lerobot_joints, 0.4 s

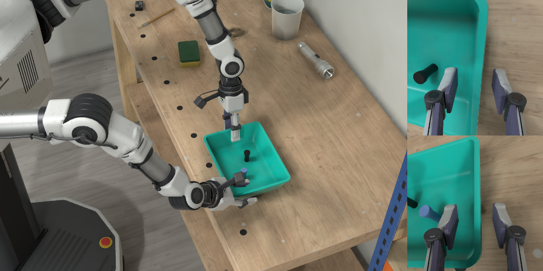R joints 104 -21 67 115 -36 63, 725 91 929, 46 69 -55, 67 -68 -29, 40. L joints 122 12 94 25 -23 11, 609 274 927, 15 -25 -96, -67 68 -28, 40. Torso joints 722. Camera 1069 -918 2363, -28 60 -75, 92 40 -2
{"right_j1.pos": 103.9, "right_j2.pos": -20.9, "right_j3.pos": 67.2, "right_j4.pos": 115.2, "right_j5.pos": -36.2, "right_j6.pos": 62.5, "right_grip.pos": 42, "left_j1.pos": 121.8, "left_j2.pos": 11.8, "left_j3.pos": 94.0, "left_j4.pos": 25.2, "left_j5.pos": -23.0, "left_j6.pos": 10.7, "left_grip.pos": 42, "t1.pos": 721.7}

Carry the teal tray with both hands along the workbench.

{"right_j1.pos": 110.1, "right_j2.pos": -20.0, "right_j3.pos": 75.6, "right_j4.pos": 116.8, "right_j5.pos": -39.3, "right_j6.pos": 60.4, "right_grip.pos": 42, "left_j1.pos": 127.2, "left_j2.pos": 13.7, "left_j3.pos": 96.6, "left_j4.pos": 18.3, "left_j5.pos": -25.0, "left_j6.pos": 16.3, "left_grip.pos": 42, "t1.pos": 721.8}
